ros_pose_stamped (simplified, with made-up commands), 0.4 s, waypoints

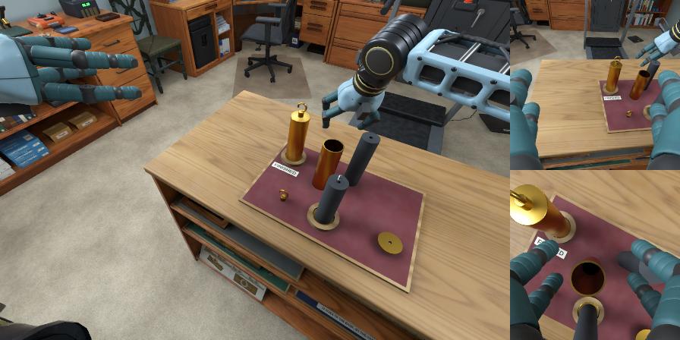R 630 -102 233, 45 5 -89, 12 -99 0, 66, tips 19 -41 131, 19 41 131, -19 41 131, -19 -42 131. L 403 286 421, 83 -47 -29, -47 -88 7, 112, tips 19 66 131, 19 -66 131, -19 -66 131, -19 66 131. Camera 131 17 563, 66 13 -74, 20 -98 0
right_pose: {position: {x: 0.6302, y: -0.1023, z: 0.2326}, orientation: {x: -0.971, y: -0.059, z: -0.233, w: 0.013}}
right_gripper: {position: 0.0657}
right_thumb: {thumb_x: 0.0189, thumb_y: -0.0408, thumb_z: 0.1310}
right_index: {index_x: 0.0186, index_y: 0.0411, index_z: 0.1308}
right_middle: {middle_x: -0.0186, middle_y: 0.0415, middle_z: 0.1307}
right_ring: {ring_x: -0.0186, ring_y: -0.0416, ring_z: 0.1312}
left_pose: {position: {x: 0.4028, y: 0.2862, z: 0.4212}, orientation: {x: 0.785, y: -0.174, z: 0.570, w: 0.171}}
left_gripper: {position: 0.1117}
left_thumb: {thumb_x: 0.0186, thumb_y: 0.0661, thumb_z: 0.1310}
left_index: {index_x: 0.0186, index_y: -0.0662, index_z: 0.1310}
left_middle: {middle_x: -0.0186, middle_y: -0.0662, middle_z: 0.1310}
left_ring: {ring_x: -0.0186, ring_y: 0.0662, ring_z: 0.1310}

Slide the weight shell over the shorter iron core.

right_pose: {position: {x: 0.6036, y: -0.0946, z: 0.2048}, orientation: {x: -0.971, y: 0.042, z: -0.237, w: -0.010}}
right_gripper: {position: 0.0652}
right_thumb: {thumb_x: 0.0188, thumb_y: -0.0415, thumb_z: 0.1311}
right_index: {index_x: 0.0186, index_y: 0.0411, index_z: 0.1309}
right_middle: {middle_x: -0.0186, middle_y: 0.0418, middle_z: 0.1309}
right_ring: {ring_x: -0.0186, ring_y: -0.0419, ring_z: 0.1312}
left_pose: {position: {x: 0.4028, y: 0.2863, z: 0.4213}, orientation: {x: 0.785, y: -0.174, z: 0.570, w: 0.170}}
